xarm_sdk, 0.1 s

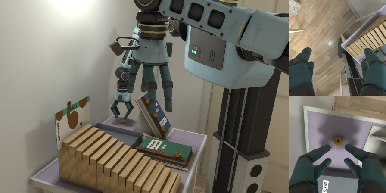R 203 -538 59, 0 0 -100, -82 57 0, 30, tips 18 -23 131, 19 23 131, -19 23 131, -19 -23 131. L 415 216 444, 0 0 -100, 0 -100 0, 112, tips 19 66 131, 19 -66 131, -19 -66 131, -19 66 131. Base. Camera 681 778 663, -39 -86 -33, -92 40 6
right.set_servo_cartesian([202.5, -538.1, 59.5, 179.8, 0.2, -124.7])
right.set_gripper_position(230)
right.move_thumb(18.1, -23.1, 131.2)
right.move_index(18.6, 23.3, 131.1)
right.move_middle(-18.6, 23.3, 131.1)
right.move_ring(-18.6, -23.3, 131.1)
left.set_servo_cartesian([415.3, 216.5, 443.6, -179.9, 0.1, 0.0])
left.set_gripper_position(850)
left.move_thumb(18.6, 66.1, 131.0)
left.move_index(18.6, -66.1, 131.0)
left.move_middle(-18.6, -66.1, 131.0)
left.move_ring(-18.6, 66.1, 131.0)
base.move(0.0, 0.0, 0.0)

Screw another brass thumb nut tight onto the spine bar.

right.set_servo_cartesian([202.1, -539.0, 47.6, 180.2, 0.1, -124.2])
right.set_gripper_position(231)
right.move_thumb(18.1, -23.3, 131.2)
right.move_index(18.6, 22.8, 131.0)
right.move_middle(-18.6, 22.6, 130.4)
right.move_ring(-18.6, -22.6, 130.4)
left.set_servo_cartesian([415.2, 216.6, 443.6, -179.9, 0.1, 0.0])
base.move(0.2, -0.1, 0.0)
